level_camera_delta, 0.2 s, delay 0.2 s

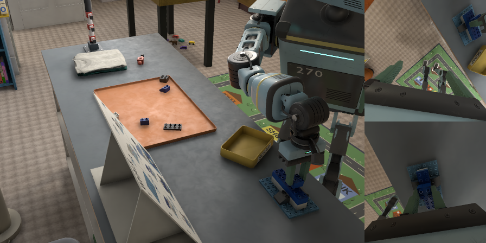R 308 703 793, 1 100 0, -94 1 -35, 30. L 541 545 874, 0 100 0, -89 0 46, 110. Base. Camera 780, 0 55 84, 100 0 0

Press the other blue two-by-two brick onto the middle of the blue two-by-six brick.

R499504500500500500470 L500500500 B500500500
